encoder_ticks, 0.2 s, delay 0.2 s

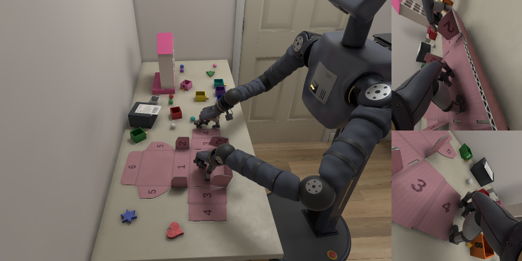R joints 15 36 -35 116 3 -86 47, 487 -247 1, 0 -18 -98, 98 -18 3, 30, tips 13 16 107, 16 78 108, 6 43 74, -10 40 66, -21 39 60. L joints 57 32 -78 89 70 -42 -43, 557 40 1, 35 1 -94, -4 100 0, 31, tips 14 -15 107, 16 -78 107, 6 -44 74, -10 -41 66, -22 -39 60. Torso joints 710. Base. Camera 698 831 849, -11 -78 -62, -99 16 -2
2217,2457,1655,3367,2082,1064,2584,30,13,16,107,16,78,108,6,43,74,-10,40,66,-21,39,60,2691,2416,1159,3059,2842,1575,1557,31,14,-15,107,16,-78,107,6,-44,74,-10,-41,66,-22,-39,60,710,0,0,2048

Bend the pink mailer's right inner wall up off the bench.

2159,2493,1774,3402,2249,1195,2617,30,20,15,107,16,78,107,6,43,74,-10,41,66,-21,39,60,2678,2406,1153,3026,2864,1590,1520,30,14,-16,109,17,-78,109,6,-44,74,-10,-41,66,-21,-39,60,709,0,0,2048
